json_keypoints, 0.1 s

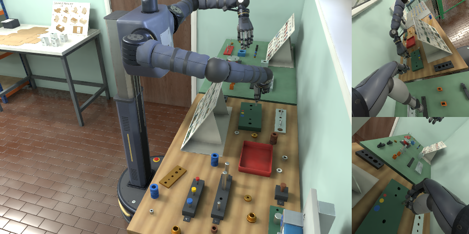R 551 104 915, -1 6 -100, -1 100 6, 0, tips 15 39 124, 23 57 125, 6 52 125, -10 42 57, -22 41 52. L 417 400 1093, 0 0 -100, -33 94 0, 96, tips 15 12 123, 21 -106 124, 4 -106 125, -13 -107 122, -28 -104 102. Base. Camera 563 -1204 1672, -27 78 -56, 95 30 -4
{"right": {"points": [551.3, 96.2, 1035.3, 550.6, 93.5, 914.9, 550.4, 113.8, 916.1], "thumb": [15.2, 39.1, 124.1], "index": [23.3, 56.8, 125.1], "middle": [6.1, 52.1, 125.0], "ring": [-10.4, 42.4, 57.2], "little": [-21.7, 41.4, 52.4]}, "left": {"points": [417.8, 400.3, 1213.0, 398.1, 454.8, 1093.0, 436.8, 345.4, 1093.0], "thumb": [15.1, 12.0, 123.1], "index": [21.1, -105.7, 124.2], "middle": [4.0, -106.2, 125.3], "ring": [-12.5, -106.9, 121.5], "little": [-28.1, -104.4, 102.2]}, "base": [0.0, 0.0, 0.000]}

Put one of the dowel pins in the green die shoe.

{"right": {"points": [530.8, 126.7, 1016.0, 530.6, 125.1, 895.6, 529.5, 145.0, 897.0], "thumb": [16.1, 45.3, 121.9], "index": [22.4, 52.5, 123.6], "middle": [6.1, 51.0, 124.1], "ring": [-10.5, 42.6, 57.0], "little": [-21.3, 41.4, 52.5]}, "left": {"points": [417.8, 400.1, 1213.4, 398.1, 454.5, 1093.4, 436.9, 345.2, 1093.5]}}
